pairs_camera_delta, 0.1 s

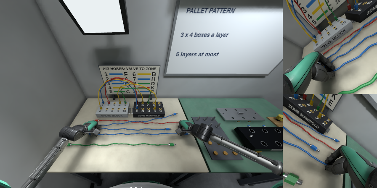R 259 253 625, -3 76 64, 1 -64 76, 2, tips 15 34 126, 25 51 126, 6 52 126, -10 40 66, -21 40 59. L -294 256 622, 3 76 65, 1 65 -76, 2, tips 15 -33 126, 25 -50 126, 7 -51 126, -10 -40 66, -22 -39 59. Base. Head 0 40. Camera 616, 0 -76 -65

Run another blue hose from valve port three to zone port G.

R: position x=+1 y=+6 z=+3 rotation rx=-0.4 ry=+0.0 rz=+0.1 grip=-2 thumb thumb_x=+2 thumb_y=+20 thumb_z=-6 index index_x=-3 index_y=-8 index_z=-3 middle middle_x=-1 middle_y=-7 middle_z=-4 ring ring_x=+0 ring_y=+0 ring_z=-3 little little_x=+1 little_y=+0 little_z=-3 | L: position x=+1 y=+5 z=+2 rotation rx=-0.5 ry=+0.0 rz=-0.1 grip=-2 thumb thumb_x=+0 thumb_y=-14 thumb_z=-3 index index_x=-2 index_y=+4 index_z=-1 middle middle_x=-1 middle_y=+3 middle_z=-2 ring ring_x=+0 ring_y=+0 ring_z=-2 little little_x=+1 little_y=+0 little_z=-1 | base forward=+0 left=+0 turn_left=+0.0
